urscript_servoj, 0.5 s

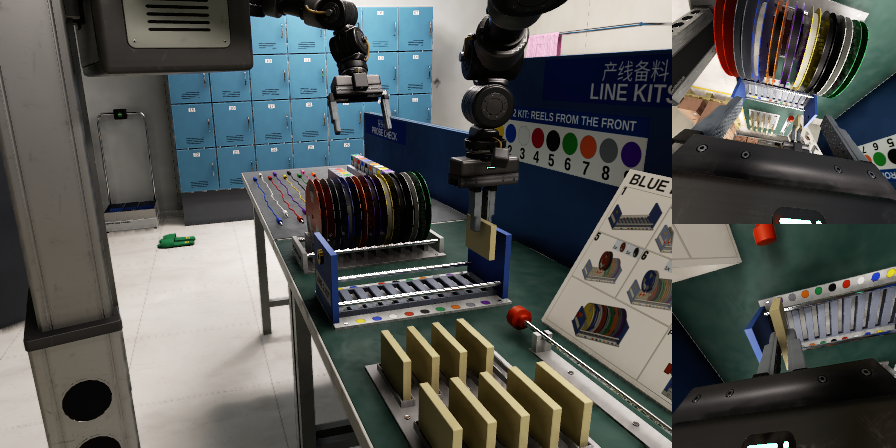R joints 82 14 -113 77 -63 -2 78, 549 -147 145, -1 0 -100, -97 24 1, 10. L joints 92 42 -107 95 -55 23 43, 524 216 292, -12 -48 -87, 97 -24 0, 110. Torso joints 923. Base. Camera -99 -819 413, 45 85 -28, 88 -47 -3
servoj([1.4238, 0.2456, -1.9781, 1.3458, -1.1077, -0.0383, 1.3637]) # right
rq_move(231) # right
servoj([1.6137, 0.7417, -1.8615, 1.6562, -0.9644, 0.4097, 0.7429]) # left
rq_move(0) # left
set_torso([0.923])
set_base([0.000, 0.000, 0.0000])

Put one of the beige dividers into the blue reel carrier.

servoj([1.3191, 0.0478, -2.0223, 0.9588, -1.0460, 0.0466, 1.2255]) # right
rq_move(255) # right
servoj([1.6137, 0.7416, -1.8609, 1.6579, -0.9641, 0.4088, 0.7446]) # left
set_base([0.000, 0.000, 0.0001])
